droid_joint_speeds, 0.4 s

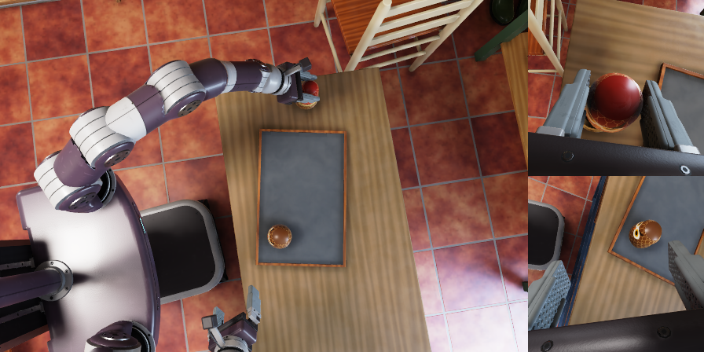R joints 23 4 20 135 58 42 -8, 319 -158 300, 17 55 -82, 88 29 38, 94. L joints 19 50 28 70 113 21 44, 647 316 161, 69 -10 -72, -15 -99 0, 48. Torso joints 869. Base. Camera 414 -14 1416, 4 11 -99, 97 -26 1

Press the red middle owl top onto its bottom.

[0.00, 0.00, 0.00, 0.00, 0.00, 0.00, 0.00, 0.00, 0.05, 0.33, 0.00, -0.30, 0.02, 0.04, -0.06, 0.59, 0.000, 0.000, 0.000, 0.000]
